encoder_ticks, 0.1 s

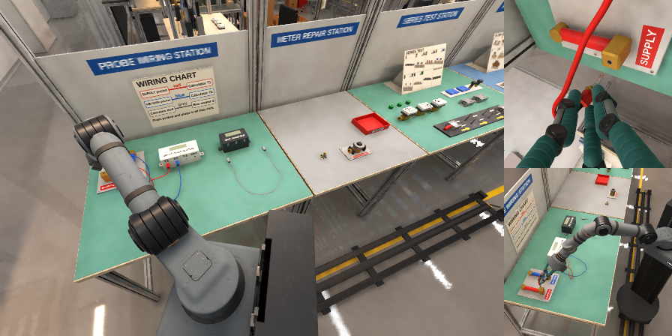R joints 32 7 65 72 -84 -21 -13, 753 -427 147, 70 -18 -70, -67 18 -72, 18. Torso joints 882. Base. Camera -49 92 862, 10 -64 -76, -99 -15 0
2414,2131,2786,2872,1096,1815,1895,18,882,0,0,2048

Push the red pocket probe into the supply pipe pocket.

2419,2128,2814,2848,1099,1809,1896,8,882,0,0,2048
